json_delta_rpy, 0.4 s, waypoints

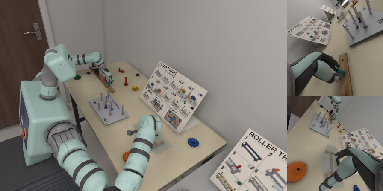R 435 -299 127, 0 0 -100, 57 82 0, 81, tips 13 -10 103, 18 89 104, 3 90 105. L 548 339 45, 0 0 -100, -51 86 0, 16, tips 13 -25 105, 20 -54 105, 5 -53 106. Base. Camera 58 -768 807, 49 65 -59, 82 -56 7

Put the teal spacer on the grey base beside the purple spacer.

{"right": {"position": {"x": -0.1, "y": -0.2, "z": 0.0}, "thumb": {"thumb_x": -0.1, "thumb_y": 0.2, "thumb_z": 0.0}, "index": {"index_x": 0.1, "index_y": -0.2, "index_z": 0.1}, "middle": {"middle_x": 0.0, "middle_y": -0.1, "middle_z": 0.1}}, "left": {"position": {"x": -0.4, "y": 0.2, "z": -2.5}, "rotation": {"roll": 0.1, "pitch": 0.0, "yaw": 0.0}, "grip": 0.00, "thumb": {"thumb_x": 0.0, "thumb_y": -5.0, "thumb_z": 0.0}, "index": {"index_x": 0.0, "index_y": 5.1, "index_z": 0.0}, "middle": {"middle_x": 0.0, "middle_y": 5.5, "middle_z": 0.0}}}
